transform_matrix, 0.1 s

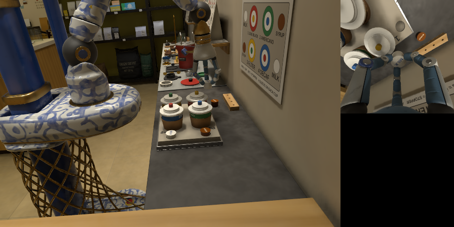R 500 85 160, 8 2 -100, 92 38 8, 30, tips 0 -20 146, 23 12 146, -21 11 146. Base. Camera 369 -808 453, -3 90 -43, 100 -1 -9
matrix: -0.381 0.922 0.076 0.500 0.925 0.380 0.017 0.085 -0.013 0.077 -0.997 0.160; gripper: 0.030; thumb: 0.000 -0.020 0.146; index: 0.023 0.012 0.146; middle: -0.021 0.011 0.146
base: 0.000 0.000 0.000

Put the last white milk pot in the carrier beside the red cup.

matrix: -0.421 0.905 0.067 0.477 0.907 0.421 0.018 0.113 -0.012 0.069 -0.998 0.157; gripper: 0.015; thumb: 0.000 -0.011 0.142; index: 0.007 0.004 0.140; middle: -0.005 0.005 0.140
